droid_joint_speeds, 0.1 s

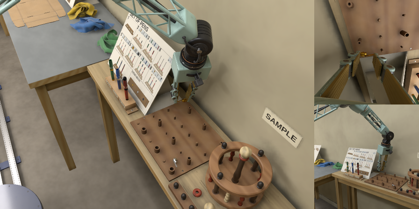R joints 18 56 74 19 53 -102, 954 -214 72, 6 26 -97, -95 31 3, 41. Torso joints 144. Camera 453 -895 869, 35 61 -71, 87 -49 0

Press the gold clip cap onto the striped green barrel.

[0.04, -0.15, 0.16, -0.33, -0.17, 1.51, 0.82, 0.000]
